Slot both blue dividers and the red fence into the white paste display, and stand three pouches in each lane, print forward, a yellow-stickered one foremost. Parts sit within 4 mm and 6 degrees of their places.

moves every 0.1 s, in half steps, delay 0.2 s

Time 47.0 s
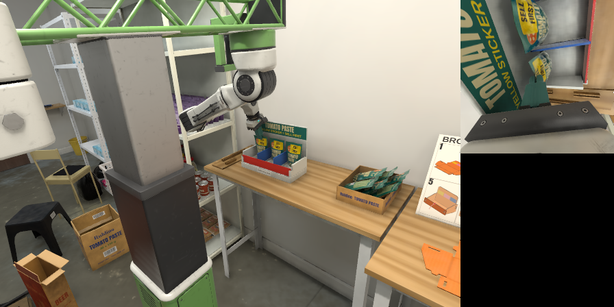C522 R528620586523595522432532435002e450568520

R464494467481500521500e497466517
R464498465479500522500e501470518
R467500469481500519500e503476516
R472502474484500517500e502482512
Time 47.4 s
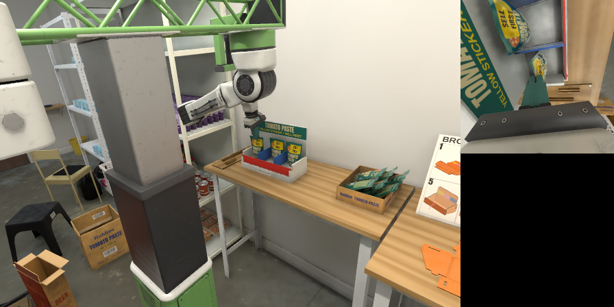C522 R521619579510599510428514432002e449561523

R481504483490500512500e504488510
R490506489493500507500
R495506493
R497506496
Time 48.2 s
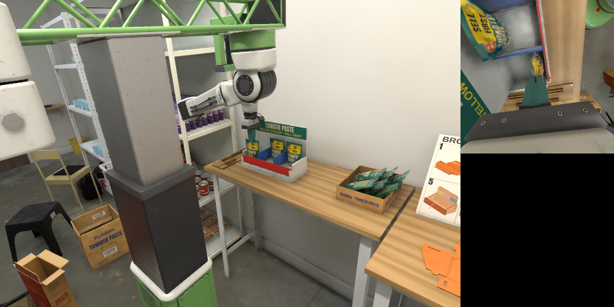C522 R516621575500600501428501431002e450559524

hold
hold
R500500500500500500518
hold
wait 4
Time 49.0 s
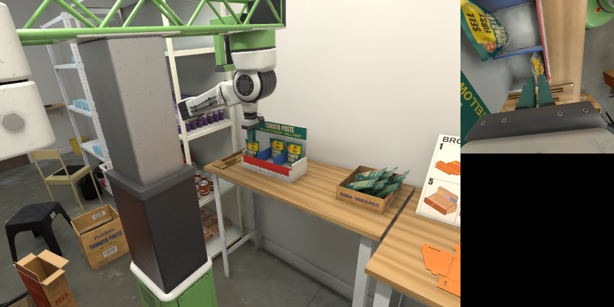C522 R516621575500600501428501431019e450559524

R500496500
R502486500
R508472497
R523462494505500495500
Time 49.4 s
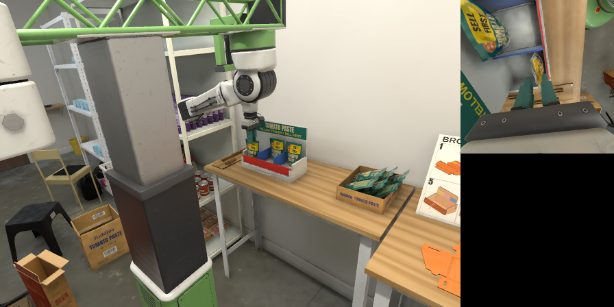C522 R516621575500600501428501431020e450558525

R547460490512500488500
R574470484517500481500e504512499
R594482479520500476500e512524500
R602490477522500474500e518538497
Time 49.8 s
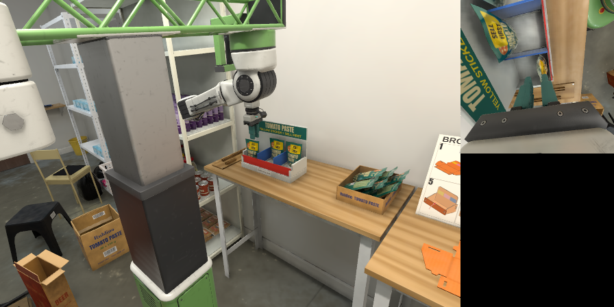C522 R523613573506600507428509431020e450559525

R590494479522500476500e520540497
R566498485517500483500e516530497
R541500491511500490500
R518500497503500495500
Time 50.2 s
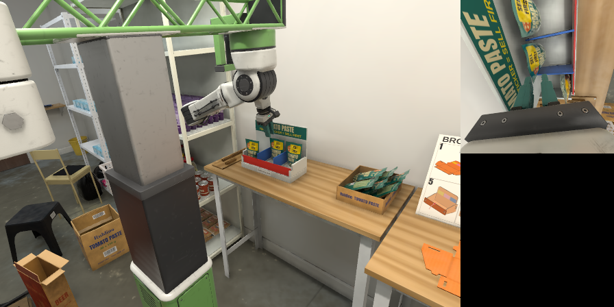C522 R543611569523595522432532434020e454566525

hold
hold
hold
R500508500
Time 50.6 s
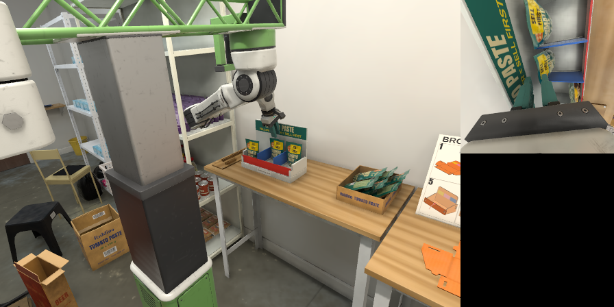C522 R547611568526593525433536435020e455567525

R502518500
R502532502
R503542504
R503536504
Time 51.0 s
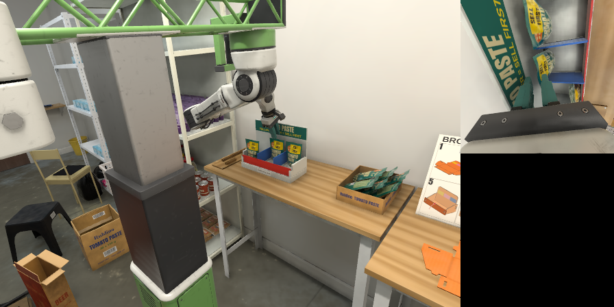C522 R547614568526593525433536435020e455569524

R502524502
R502512500
hold
hold
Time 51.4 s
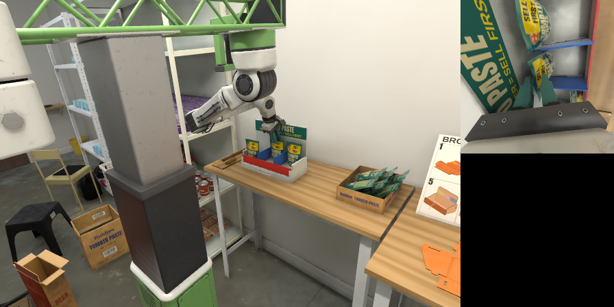C522 R548621569526593525433536435020e456572523

R500500500500500500497
hold
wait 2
R500498500500500500497
R500498500500500500497
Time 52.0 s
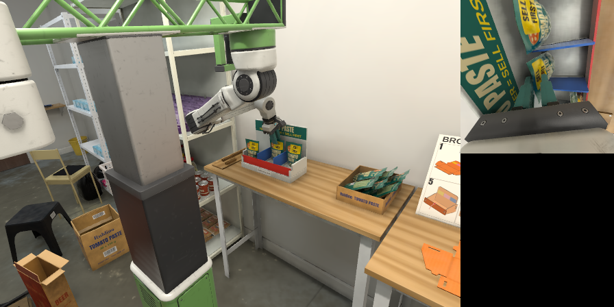C522 R548621569526593525433536435017e456572523

R500500500500500500497
R500500500500500500497
R500500500500500500497
hold
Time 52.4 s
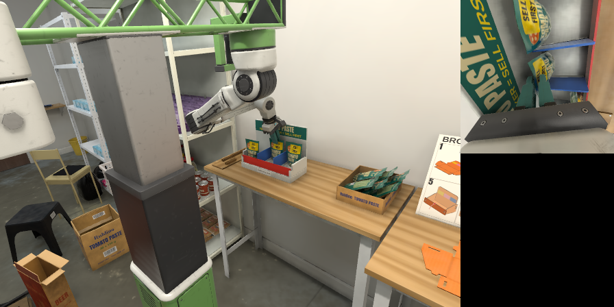C522 R548621569526593525433536435011e456572523

R500498500500500500497
hold
R500500500500500500497
Re496494503
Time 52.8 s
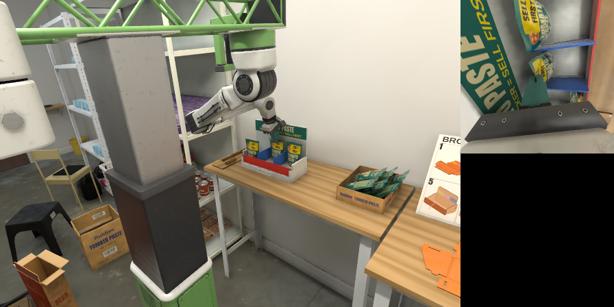C522 R548621569526593525433536435002e456572523

R500498498
R498496498500500500507
R497494496
R491492491496500503500
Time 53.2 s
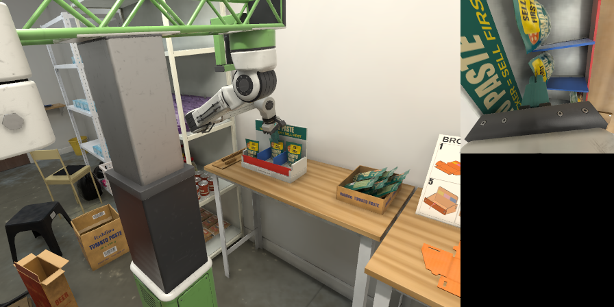C522 R547621569526593525433536435002e456572523

R483490484493500507500
R476490478488500514500
R469490473484500517500
R464494467481500519500
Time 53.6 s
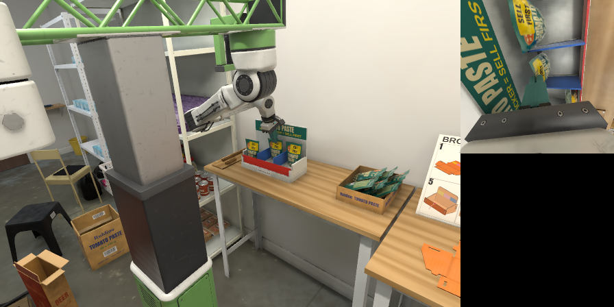C522 R544620566520596520431529434002e455569524

R464498465479500522500
R467500469481500521500e505474519
R472502474484500517500e502480514
R481504483490500512500e501490508
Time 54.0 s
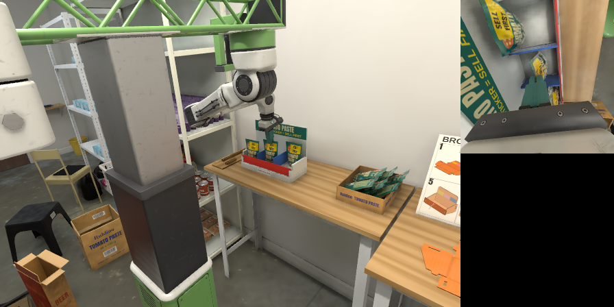C522 R537619559506600506428509431002e455564527

R490508487493500507500e503498504
R495506493
R498506498
R498504500
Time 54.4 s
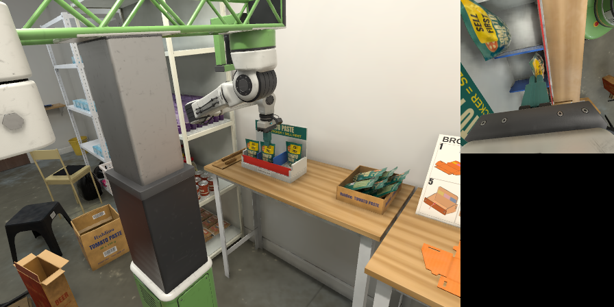C522 R534621556500600501428500431002e456563528

R500502500
hold
hold
hold
hold
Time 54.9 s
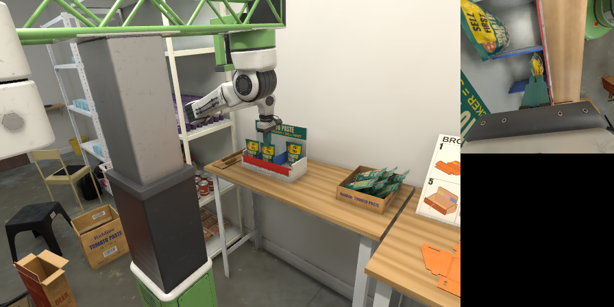C522 R534621556500600501428501431002e456564528

R500500498500500500518
hold
R500500500
hold
R500500500
hold
R500496500
R500486500
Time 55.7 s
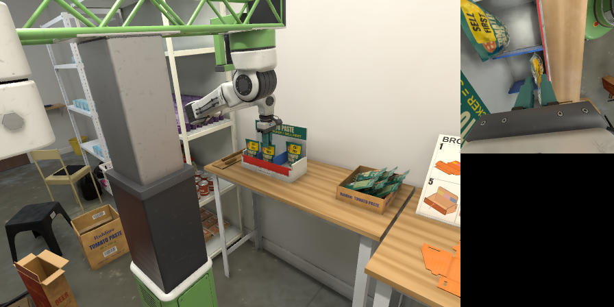C522 R534621556500600501428501431020e456564528

R506474497
R521464494505500495500
R545460491510500488500
R572468484517500481500e523508515
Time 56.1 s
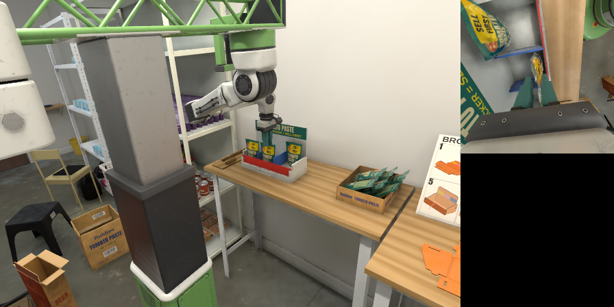C522 R535618556501600501428501431020e456562529

R592480481523500478500e531520517
R600490478522500476500e537532514
R594494479520500476500e538536510
R570498485517500481500e532526507
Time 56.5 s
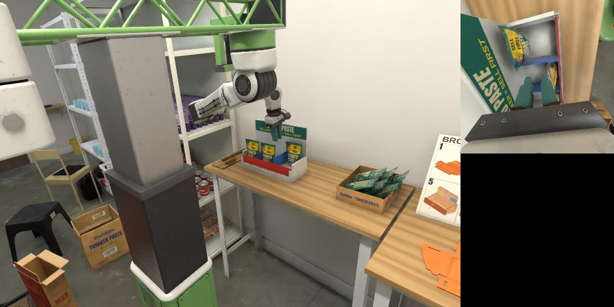C522 R551612552514598515429521432020e463566532

R543500491510500488500
R519500495505500495500
hold
hold
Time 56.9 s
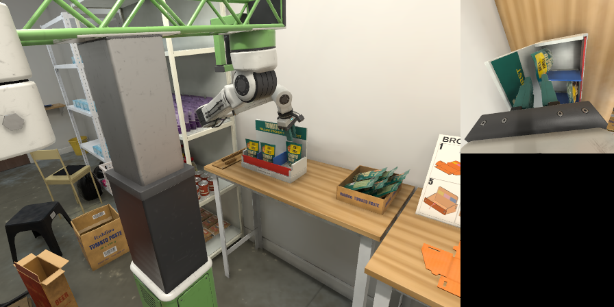C522 R564612550526593525433536435020e468570534

hold
R500508502
R500518502
R501532504
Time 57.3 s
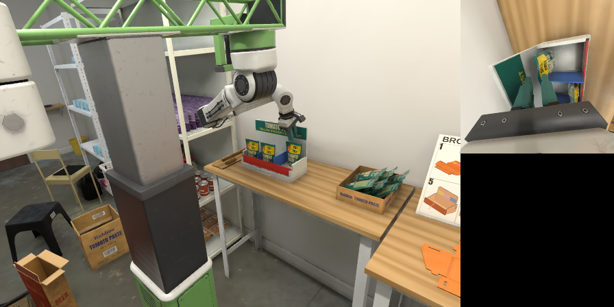C522 R565612550526593525433536435020e468571534

R503540504
R503536504
R500526502
hold
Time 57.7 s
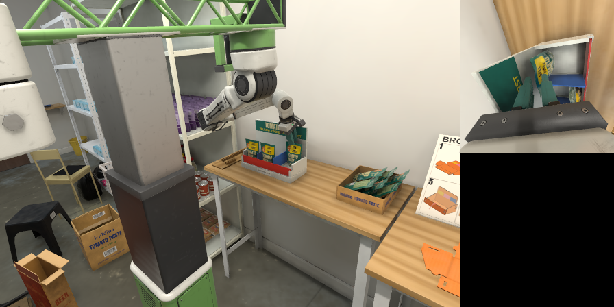C522 R565619550526593525433536435020e468574531

R500502500
hold
hold
R500500500500500500497
hold
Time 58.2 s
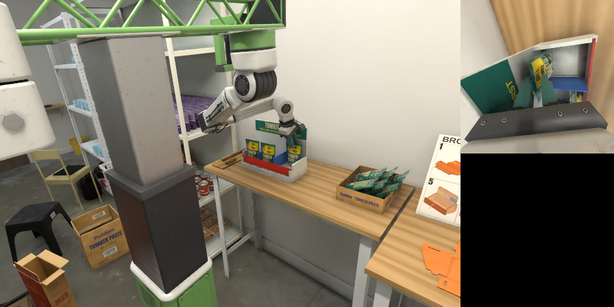C522 R565621551526593525433536435020e468575530

hold
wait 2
R500498500500500500497
hold
R500500500500500500497
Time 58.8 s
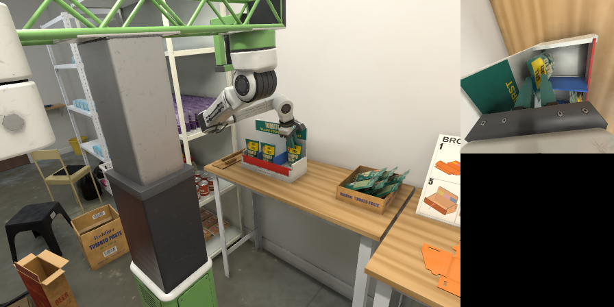C522 R565621551526593525433536435014e468575530

hold
R500500500500500500497
hold
R500500500500500500497
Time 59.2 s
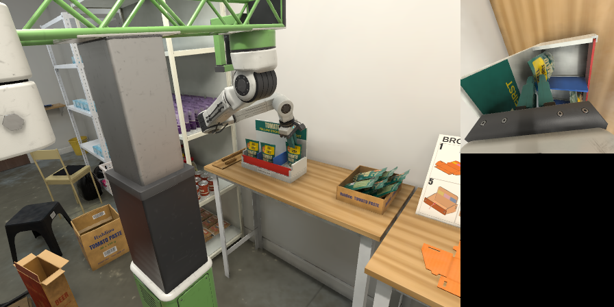C522 R565621551526593525433536435006e468575530

hold
hold
R500496498
R497494496
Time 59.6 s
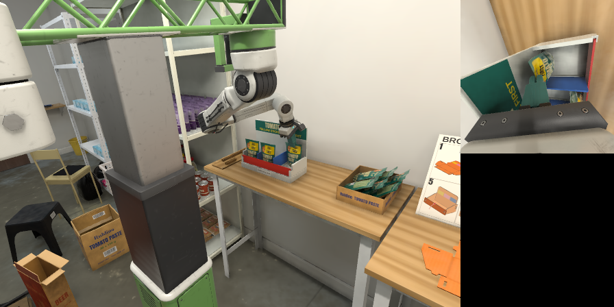C522 R565622551526593525433536435002e468575530

R495494495498500502500
R488492490495500505500e497484509
R481490481489500510500
R471490472486500514500
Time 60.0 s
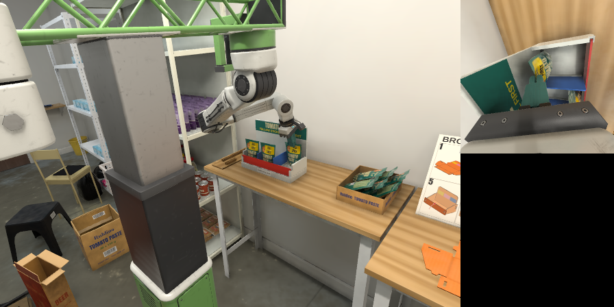C522 R564620550524594524432534435002e467574531

R467492469483500519500
R464496465479500522500
R466498467479500520500
R471500470483500517500
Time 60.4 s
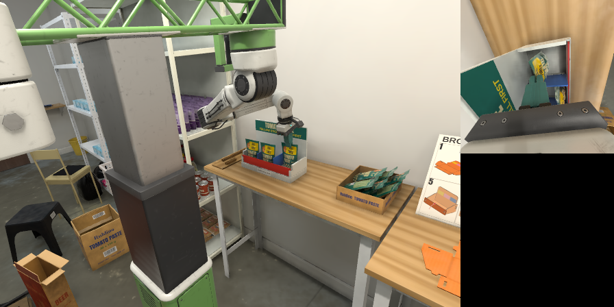C522 R557619543511599511429516432002e468571534

R476504478488500514500
R484506486491500509500
R491506491495500505500e503494504
R497506494496500503500
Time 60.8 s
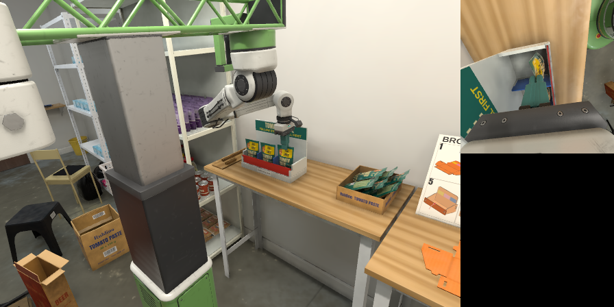C522 R552620538502600502428502431002e469570534

R500506498498500502500
hold
hold
R500500500
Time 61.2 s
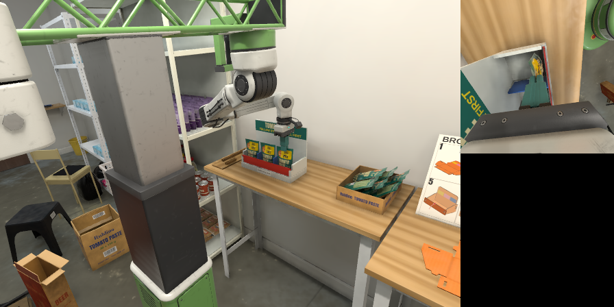C522 R551621538500600500428500431002e469570535

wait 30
R500500500500500500516
hold
hold
hold
hold
hold
hold
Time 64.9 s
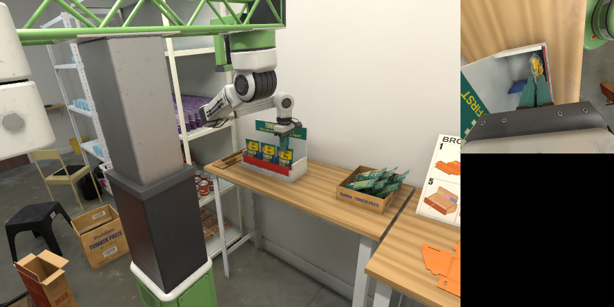C522 R551621538500600500428500431017e469570535

R500490500
R500480498
R509466491500506500500e509480517
R520456476500512500500e522452537
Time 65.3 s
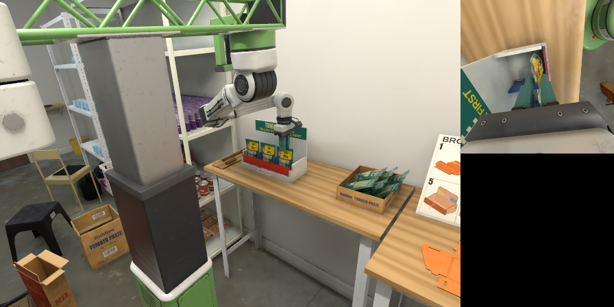C522 R551619538500600500428500431018e469569535

R540458459500522500500e546452547
R557466440500532500500e572474547
R571478428502540502500e602470552
R579488422503544504500e626460554
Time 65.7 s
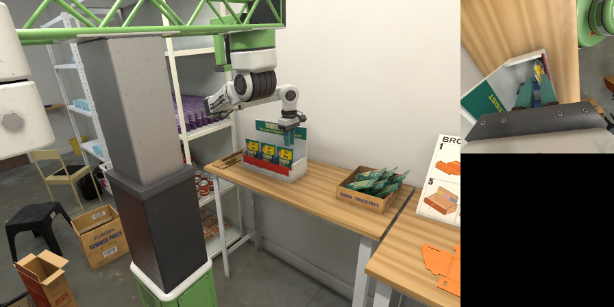C522 R560611529500600500418500443018e479561544

R585496421503544506500e646472541
R587502423504544510500e660492523
R587506425506544511500e667488507
R587508427506544513500e672460498
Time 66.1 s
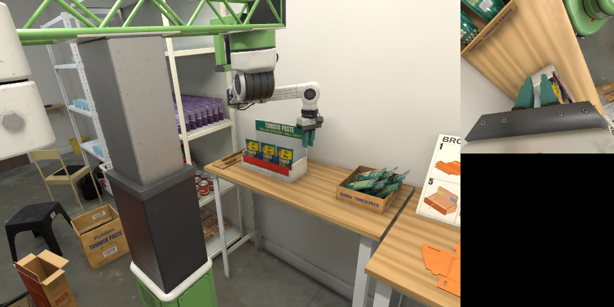C522 R578610513495600504404497473018e510556553

R587508427506544513500e669464479
R590508429506542513500e659482458
R589508427504542513500e645494444
R587508427503544516500e635490433
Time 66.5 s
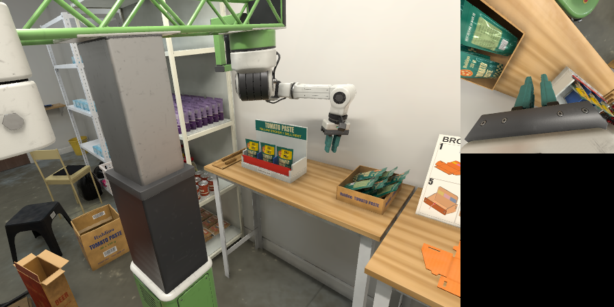C522 R597612497487599511401487505018e546550549

R587508427503544516500
R587508427503542516500
R587510427501542518500
R586514429501542518500e597492397
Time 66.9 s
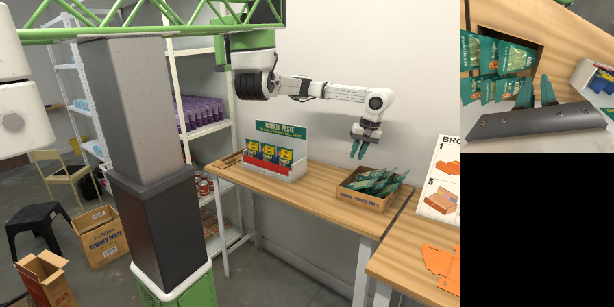C522 R616614481480596519410474535018e575548532

R579516437501538516500e581492400
R568518444500534514500e564498407
R548516460500526510500
R530512475499516506500
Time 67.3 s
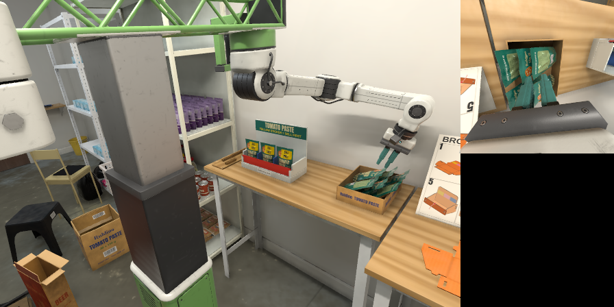C522 R633617467473593526428463559018e593547511

R515508490
R506504497500502500500
hold
hold
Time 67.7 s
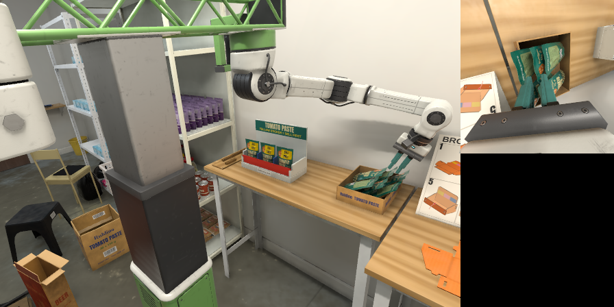C522 R638619464472592528434461564018e596548504

R492508499
R485522496
R477538498500502500500
R474546500
R477548506
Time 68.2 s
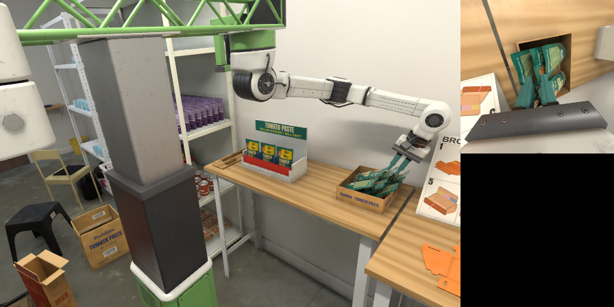C522 R636622463472592528434461564018e595551505

R483544509e491520506
R487534510e493512505
R493522507
R496510503
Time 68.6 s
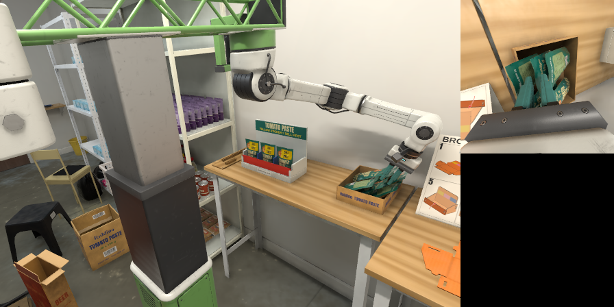C522 R631632465472592528435461565018e593556506

hold
hold
hold
hold
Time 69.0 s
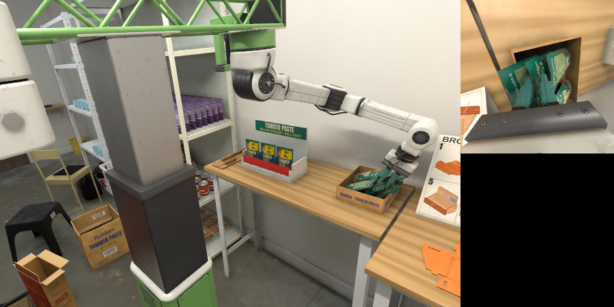C522 R631634465472592528435461565018e592556507

hold
hold
R500500500500500500497
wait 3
R500498500500500500497
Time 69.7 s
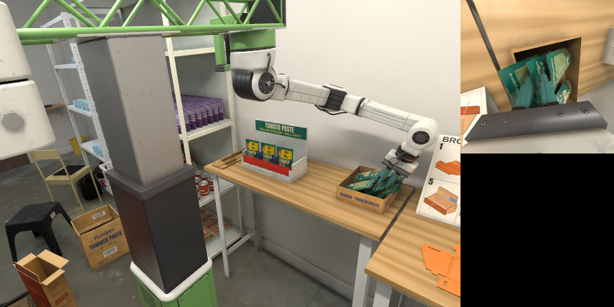C522 R631634465472592528435461565015e592556506

hold
R500498500500500500497
hold
R500500500500500500497
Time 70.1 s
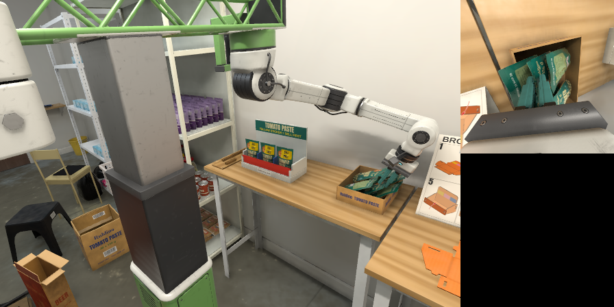C522 R631634465472592528435461565008e592556507

hold
R498500500500500500497
hold
hold
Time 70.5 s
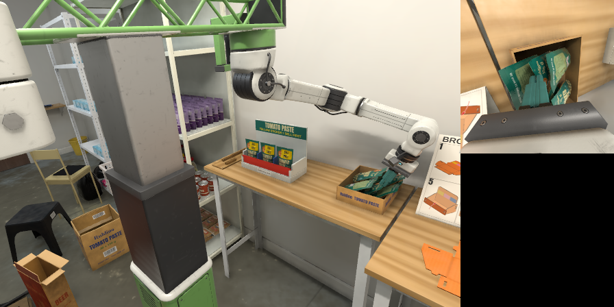C522 R631634465472592528435461565002e592556507

R496496503500500500507
R493492507498500498500
R488484512495500497500
R483478519495500495500
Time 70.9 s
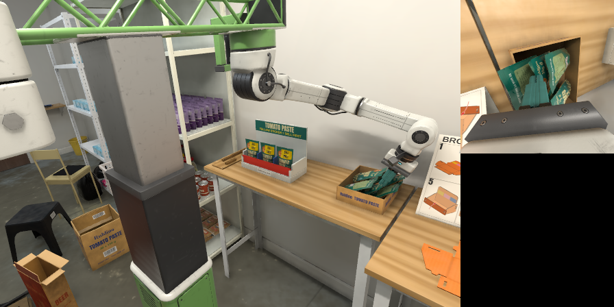C522 R630633466473592527434461565002e592556508

R476472526493500493500
R469470531493500493500
R465468534493500493500e459480561
R463470536493500493500e455480562
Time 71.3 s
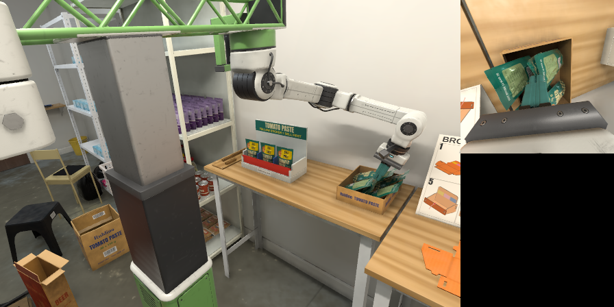C522 R625628471478595523433468567002e585554519

R462472539493500493500e447484563
R462472539491500491500e445488558
R467470532491500491500
R475466522491500491500
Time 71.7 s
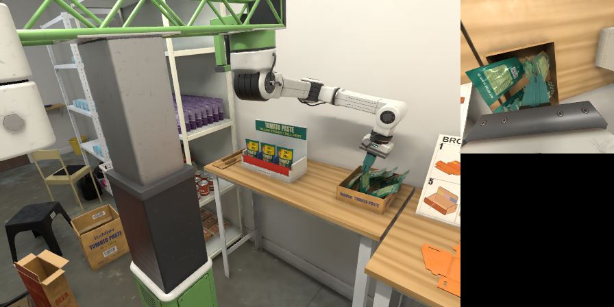C522 R617622480484597517431477569002e574550532

R488454512488500490500
R497440505488498488500
R503424495488498488500e476470524
R503418495488496488500e477466522
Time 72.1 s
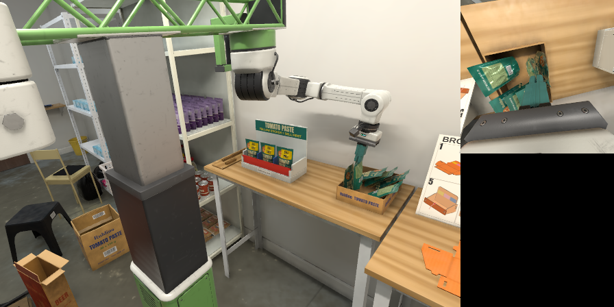C522 R613612483492599509429488570002e565547540

R495422509492488489500e471470523
R482436525494478491500e456474529
R467456544498466490500e435484537
R451474561501454492500e417492540
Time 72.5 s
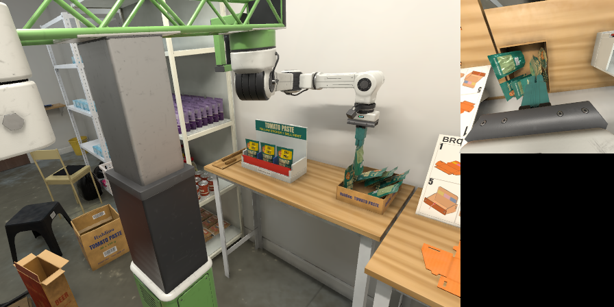C522 R612596485500600502423499564002e558541546

R441492574503444491500e401500538
R436504581505440491500e388504536
R433508584503438491500e381510527
R433508584502436489500e377516518
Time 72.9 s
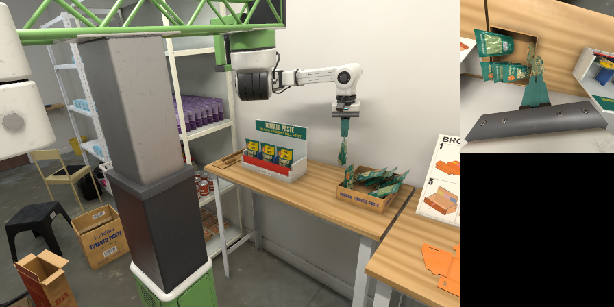C522 R600594500506600505404505529002e536540554

R433506586502438488500e372514509
R431506586502442488500e368512499
R431504586500446490500e371514489
R429504587500454490500e369512479
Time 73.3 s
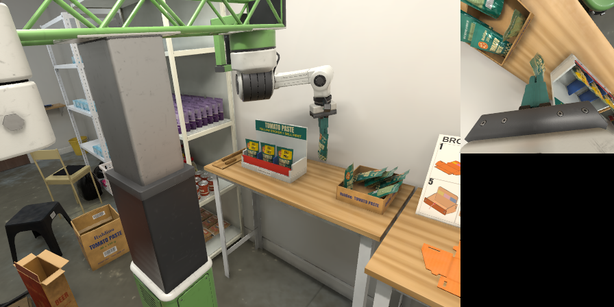C522 R585596519512599510402513483002e508544556

R425504589502464489500e367506469
R424502591502470489500e372506458
R424500591502476489500e380508449
R422502594502482489500e389508441
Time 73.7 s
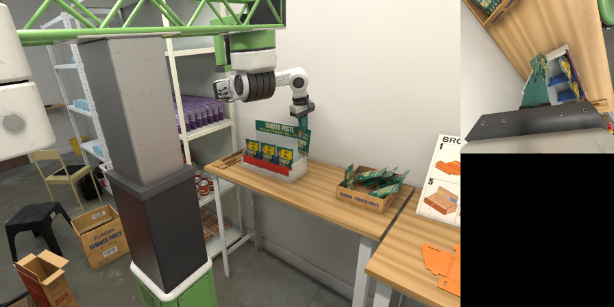C522 R569597538516598515413521456002e480546549

R422502594503484491500e401506441
R422500592505484491500e415506441
R422500592505484491500e428508443
R423500589503484491500e443510448
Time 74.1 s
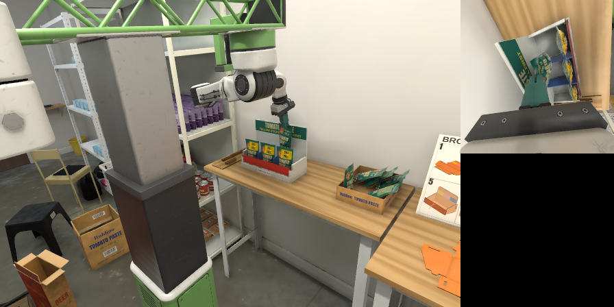C522 R552597558521596519421528445002e458548536

R430502582503486491500e456510456
R437502575503488493500e468508467
R447500563503490495500e480508477
R457498549501492496500e487506484
